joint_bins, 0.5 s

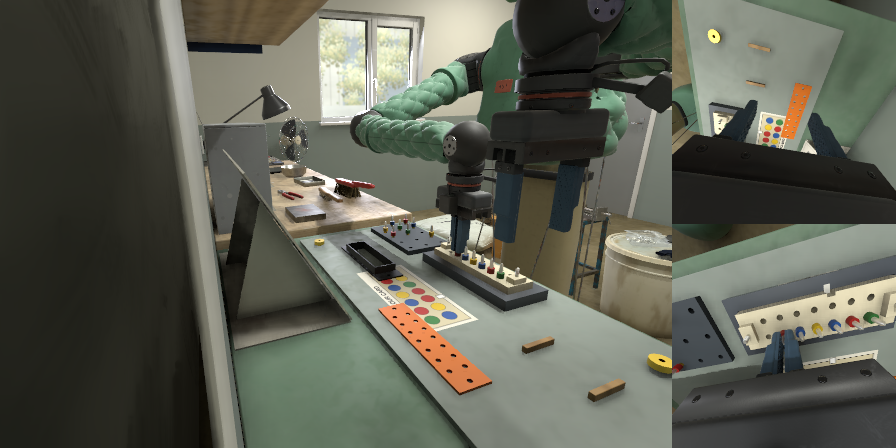R joints 71 2 -86 81 -110 90 -90, 724 266 925, 0 0 -100, 20 98 0, 5. L joints 89 52 -94 73 -89 85 99, 921 514 1071, 0 0 -100, 98 -20 0, 72. Torso joints 783. Base. Camera 1299 707 1193, -50 -81 -30, -84 54 -3

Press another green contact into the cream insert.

130 129 129 130 129 130 129 46 128 129 128 129 128 128 129 166 128 128 128 128
